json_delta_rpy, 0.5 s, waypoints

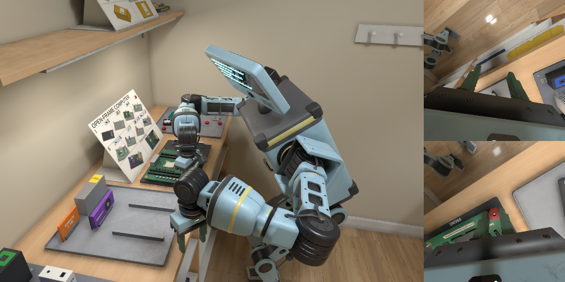R 448 22 45, 0 0 -100, 58 81 0, 23. L 459 411 112, 1 0 -100, 89 46 1, 58. Base. Camera 492 1002 786, -12 -86 -50, -99 13 2

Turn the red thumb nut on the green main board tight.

{"right": {"position": {"x": 0.3, "y": 0.1, "z": 0.1}, "rotation": {"roll": 0.0, "pitch": 0.0, "yaw": -1.3}, "grip": 0.31}, "base": {"forward": -0.1, "left": -0.1, "turn_left": 0.0}}
